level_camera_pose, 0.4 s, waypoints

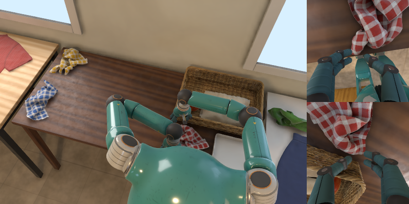R 162 1218 743, 0 100 3, -99 0 -17, 28, tips 0 -23 146, 12 22 147, -12 22 146. L 105 1226 554, 0 100 0, 88 0 -48, 28, tips 0 23 146, 12 -22 147, -12 -22 147. Base. Camera 2050, 1 81 58, 100 -2 0
R541804436500600503401500483028t500500500i500500500m500500500 L526807389500600500588500452028t500500500i500500500m500500500 B500500500

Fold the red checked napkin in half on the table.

R542818434500600503401500483027t500500499 L528818389500600499588500452028t500500499
